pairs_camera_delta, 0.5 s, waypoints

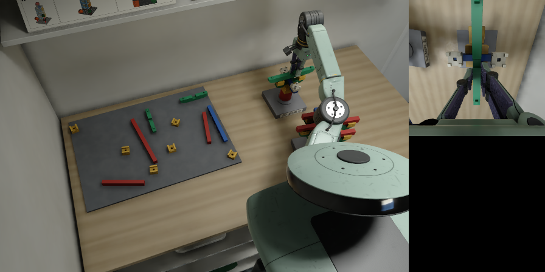R 381 -270 1495, -1 59 81, -34 -76 55, 15. Base. Camera 1250, 1 -58 -81

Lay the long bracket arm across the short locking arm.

position x=+0 y=+5 z=+7 rotation rx=+0.4 ry=+0.3 rz=+0.4 grip=-15
